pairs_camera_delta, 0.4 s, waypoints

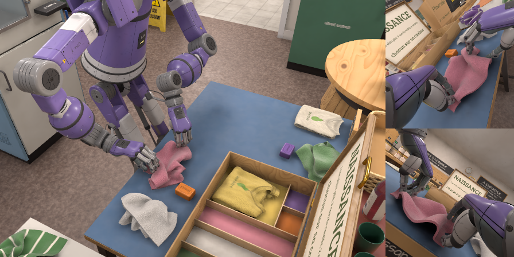R -145 128 1162, 55 75 37, 75 -25 -62, 40, tips 15 20 124, 21 75 125, 4 75 125, -12 76 122. L -52 50 1254, 0 75 66, -43 -60 68, 0, tips 15 -43 122, 22 -59 125, 3 -58 125, -13 -53 122. Base. Camera 1699, 0 -75 -66

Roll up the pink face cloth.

R: position x=+0 y=+3 z=+2 rotation rx=-0.1 ry=+0.0 rz=+0.0 grip=+12 thumb thumb_x=-1 thumb_y=-12 thumb_z=+0 index index_x=+0 index_y=+0 index_z=+0 middle middle_x=+0 middle_y=+0 middle_z=+0 ring ring_x=+0 ring_y=+0 ring_z=+0 | L: position x=+4 y=-18 z=+21 rotation rx=+0.5 ry=-9.6 rz=-8.3 thumb thumb_x=+6 thumb_y=-36 thumb_z=-22 index index_x=-2 index_y=+26 index_z=-12 middle middle_x=+1 middle_y=+12 middle_z=-6 ring ring_x=+0 ring_y=+1 ring_z=+0
